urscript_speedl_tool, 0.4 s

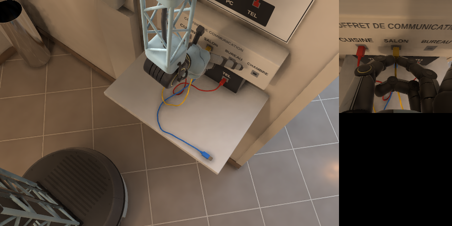R 126 726 559, 45 63 63, 80 3 -60, 1, tips 0 -12 175, 30 126 156, 0 12 174, -30 -26 120. Camera 1780, 2 91 42, 100 -2 0

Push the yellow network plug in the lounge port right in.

speedl(in_tool([-0.006, -0.001, -0.009, 0.00, 0.00, 0.00]), a=5)
rq_move(255)
set_thumb([0.000, 0.000, 0.000])
set_index([0.000, 0.000, 0.000])
set_middle([0.000, 0.000, 0.000])
set_ring([0.000, 0.000, 0.000])
